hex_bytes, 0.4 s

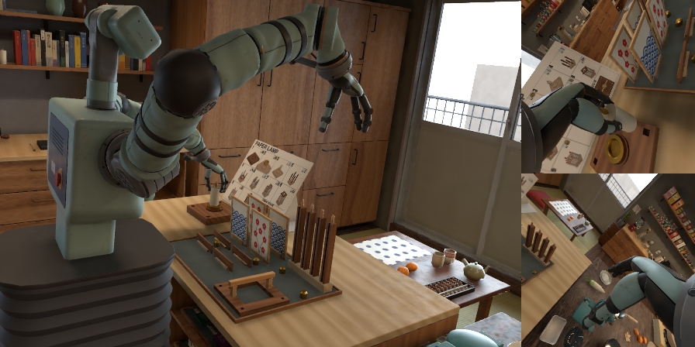R 173 139 894, 0 100 0, 85 0 53, 81, tips 13 -10 103, 18 89 104, 3 89 105. L -128 524 1636, 0 100 1, -100 0 2, 29, tips 12 -23 106, 20 -65 107, 3 -65 107. Base. Camera 664, 2 27 96, 100 -8 0

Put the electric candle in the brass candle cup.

8058027FF8008008000008008008008008008008008008004C883989A7F88146C6D1E800800800800800800800800800800800800
